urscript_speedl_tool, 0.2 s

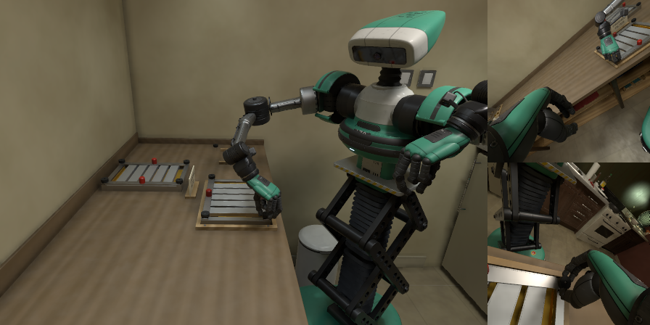R 89 526 858, 0 100 -1, 94 -1 -34, 18, tips 15 26 124, 24 61 125, 6 58 125, -10 40 63, -21 39 57. L 364 289 589, 1 100 1, 100 -1 4, 16, tips 15 -31 125, 23 -61 126, 7 -62 126, -10 -40 66, -21 -39 59. Base. Camera 573, 1 38 93, 100 -3 0

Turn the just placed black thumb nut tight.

speedl(in_tool([-0.003, -0.004, -0.001, 0.01, 0.00, 1.09]), a=5) # right
rq_move(248) # right
set_thumb([0.000, 0.000, 0.000]) # right
set_index([0.000, -0.006, 0.001]) # right
set_middle([0.000, 0.000, 0.000]) # right
set_ring([0.000, 0.000, -0.012]) # right
set_little([0.002, 0.003, -0.006]) # right
speedl(in_tool([0.000, 0.000, 0.000, 0.00, 0.00, 0.00]), a=5) # left
rq_move(213) # left
set_thumb([0.000, 0.000, 0.000]) # left
set_index([0.000, 0.000, 0.000]) # left
set_middle([0.000, 0.000, 0.000]) # left
set_ring([0.000, 0.000, 0.000]) # left
set_little([0.000, 0.000, 0.000]) # left
set_base([0.000, 0.000, 0.00])
